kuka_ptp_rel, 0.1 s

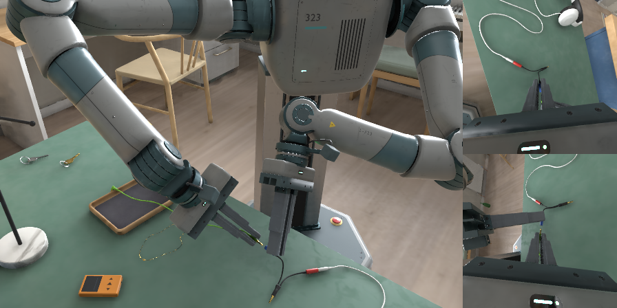R joints -60 120 29 115 -38 34 -20, 485 -261 46, -3 64 -77, 46 -68 -57, 5. L joints 62 -5 -83 109 26 -99 140, 524 -219 46, 57 -27 -78, 47 -67 57, 8. Torso joints 624. Base. Camera 1064 -380 654, -81 11 -57, 14 99 0

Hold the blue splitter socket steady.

R: PTP_REL {A1 -0.10, A2 0.18, A3 0.17, A4 -0.11, A5 0.12, A6 -0.01, A7 0.05}
R: GRIP(0.0)
L: GRIP(0.1)
